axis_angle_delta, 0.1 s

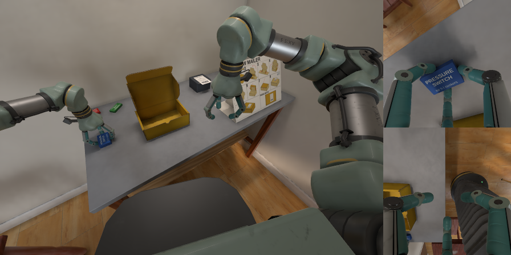R 426 -200 199, 0 0 -100, -98 18 0, 59, tips 0 -37 139, 33 19 139, -32 19 139. L 580 312 16, 0 0 -100, 94 34 0, 52, tips 0 32 146, 31 -16 146, -31 -16 146. Base. Camera 104 -18 503, 67 -15 -73, -22 -97 0

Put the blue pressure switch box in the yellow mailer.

right position: 0.0 0.0 0.0; thumb: 0.0 0.1 -0.1; index: 0.0 0.0 0.0; middle: 0.0 0.0 0.0
left position: 0.0 0.0 0.8; gripper: 3.2; thumb: 0.0 -1.0 -0.3; index: -1.6 0.8 -0.6; middle: 1.7 0.8 -0.5
base: 0.0 0.0 0.0
